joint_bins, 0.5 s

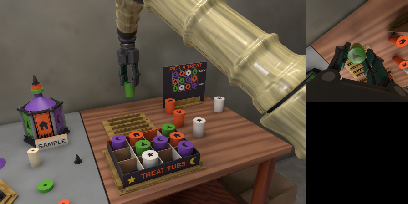R joints 126 19 -54 69 36 -67 34, 690 -820 958, 0 0 -100, -99 15 0, 46. Torso joints 536. Base. Camera 288 124 1302, 27 -87 -40, -96 -29 -1

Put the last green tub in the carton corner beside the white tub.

157 107 143 185 112 159 60 95 128 128 128 128
